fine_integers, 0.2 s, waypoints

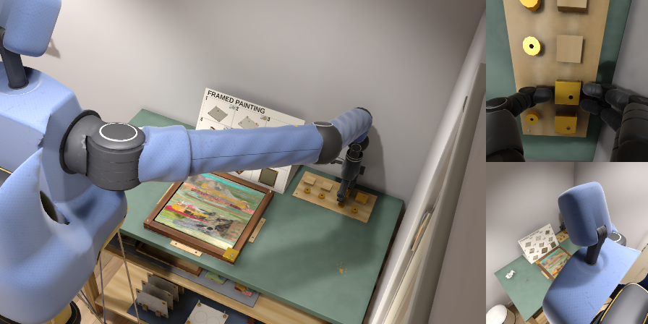R 861 -665 21, 0 0 -100, 100 0 0, 48, tips 0 -36 159, 15 35 160, -15 34 161. Base. Camera -646 -861 1571, 66 28 -70, 43 -90 5
86084,-66528,2142,-22176,-22169,17,4766,0,-3578,15949,1517,3456,16048,-1517,3419,16052,0,0,0

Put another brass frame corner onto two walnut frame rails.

86084,-66528,2142,-22150,-22253,22,3806,0,-3478,15949,1517,3356,16048,-1517,3319,16052,-2,7,0
